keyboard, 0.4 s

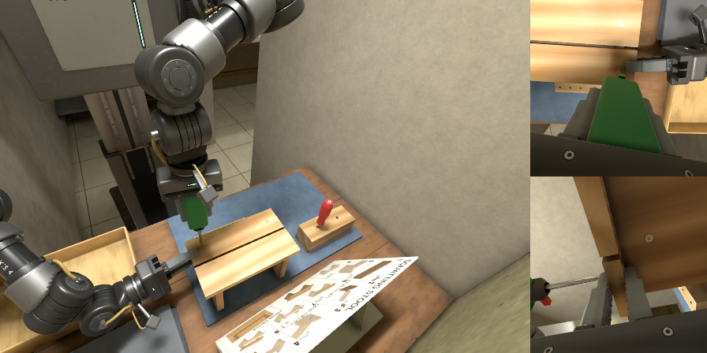R -130 579 316, 79 -1 61, 1 100 0, 16. L -110 425 333, 1 100 0, -94 0 -35, 42. Base. Camera 723, 6 68 73, 100 -9 0

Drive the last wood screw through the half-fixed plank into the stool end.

R> x15 L> f1 x10
